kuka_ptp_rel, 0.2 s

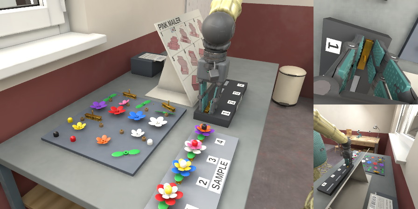R joints 137 37 38 133 -72 -54 1, 535 -151 45, 0 0 -100, 95 -32 0, 20. Torso joints 524. Base. Camera 594 529 404, 13 -87 -48, -99 -16 1

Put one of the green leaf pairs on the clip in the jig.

PTP_REL {A1 0.43, A2 0.37, A3 0.41, A4 -0.07, A5 0.66, A6 -0.71, A7 -0.45}
GRIP(26.6)
SET_torso({t1 1.0})
